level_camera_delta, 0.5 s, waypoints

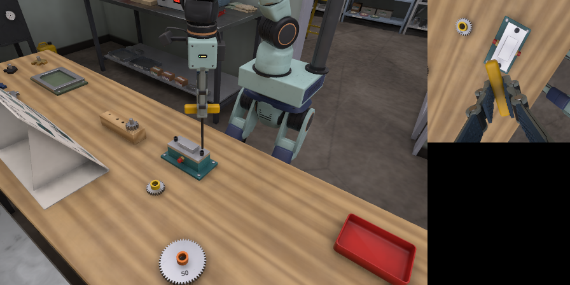R -20 378 606, 0 100 -1, -7 1 100, 17. Base. Camera 596, 2 63 78, 100 -3 0

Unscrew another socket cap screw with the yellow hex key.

R499507501501592499483 B500500500
